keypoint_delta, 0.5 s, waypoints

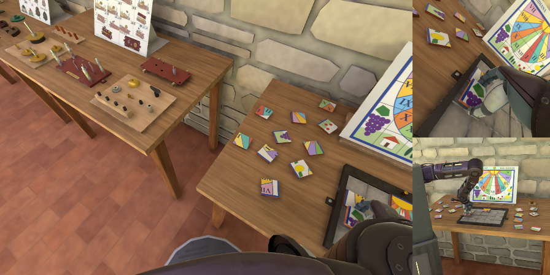R 415 543 103, 0 100 0, 55 0 84, 52, tips 12 4 105, 20 69 106, 6 69 106, -9 36 48, -18 35 44. Base. Camera 1431, 0 83 56, 100 0 0

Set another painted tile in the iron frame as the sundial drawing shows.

R490507503526502513509497487t501508500i500496500m500496499r500500500l500500500 B500500500
